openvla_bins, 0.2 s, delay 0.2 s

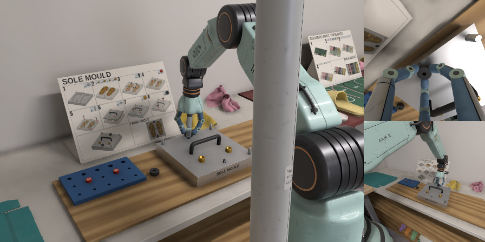R 25 42 1255, -5 89 45, 83 28 -48, 26, tips 0 -21 146, 18 10 146, -18 11 146. Base. Camera 657, 3 -90 -44

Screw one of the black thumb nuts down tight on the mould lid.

128 128 128 129 108 119 61 128 127 128 129 128 128 127 128 128 128 128 128
